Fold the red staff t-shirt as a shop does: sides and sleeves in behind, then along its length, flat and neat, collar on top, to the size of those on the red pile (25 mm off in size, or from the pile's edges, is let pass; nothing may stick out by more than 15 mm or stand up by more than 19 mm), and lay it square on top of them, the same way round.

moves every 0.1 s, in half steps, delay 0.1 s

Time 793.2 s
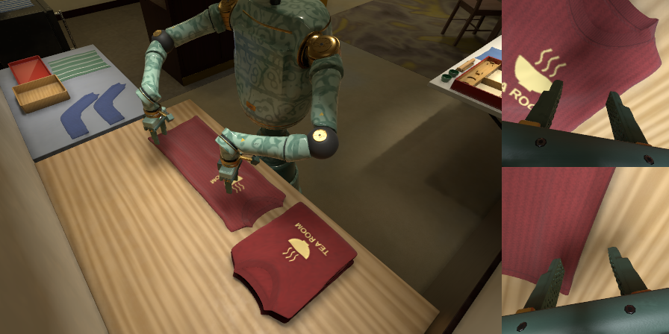C547 R409713487500600500475500403056e411638557 L485713425500600499474499403055e552641403

R550500452498462499500 L495502574502462501500
R551502455498462499500 L494504575502460501500
R553506455500462500500 L494508577500460500500
R554512458500462500500 L492510577500462500500
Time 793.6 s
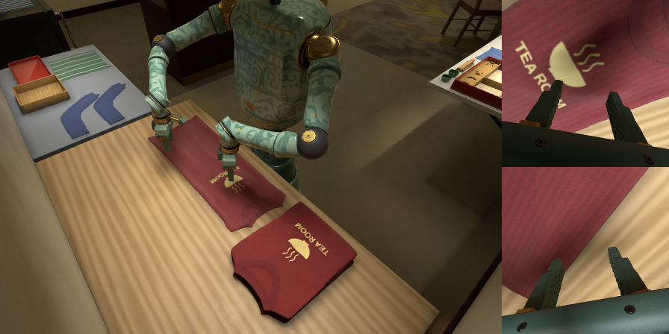C547 R420713477500600500503500400056e414639547 L484713440500600500502500400055e545643406

R554516458500464500500 L490514576500462500500
R554518458500464500500 L489518578500462500500
R556522460499462502500 L487522578500462500500
R555524462498462501500 L487526578502462501500
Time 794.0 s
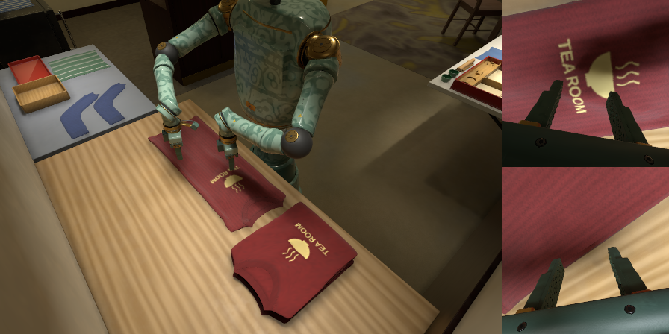C547 R431716468500600501530500405056e419642537 L481716457500600499530499405055e535648411

R554526464498464499500 L486526577502464501500
R549526467500468500500 L485526573500466500500
R541522473500472500500 L486520561500472500500
R533518481500478500500 L490516547502478501500
